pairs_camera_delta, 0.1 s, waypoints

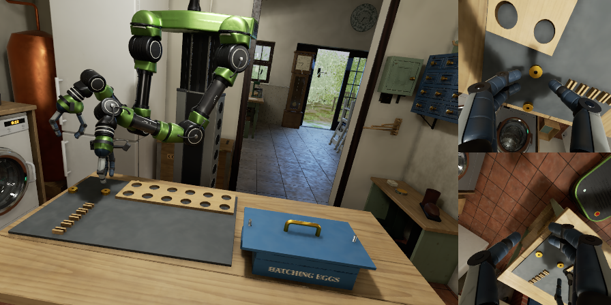R -644 -76 1012, -22 95 23, 76 2 64, 44, tips 0 -31 145, 12 30 147, -12 29 146. L -443 85 907, -12 93 35, 18 36 -91, 44, tips 0 31 146, 12 -29 147, -12 -30 146. Base. Camera 501, 12 -94 -32

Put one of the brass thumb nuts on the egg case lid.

R: position x=+0 y=+0 z=+0 rotation rx=-0.2 ry=-0.4 rz=-0.2 grip=+1 thumb thumb_x=+0 thumb_y=-1 thumb_z=+0 index index_x=+0 index_y=+1 index_z=+0 middle middle_x=+0 middle_y=+0 middle_z=+0 | L: position x=-1 y=+3 z=+1 rotation rx=-0.3 ry=-0.3 rz=+0.4 grip=-1 thumb thumb_x=+0 thumb_y=+0 thumb_z=+0 index index_x=+0 index_y=+0 index_z=+0 middle middle_x=+0 middle_y=+0 middle_z=+0 | base forward=+0 left=+0 turn_left=+0.0
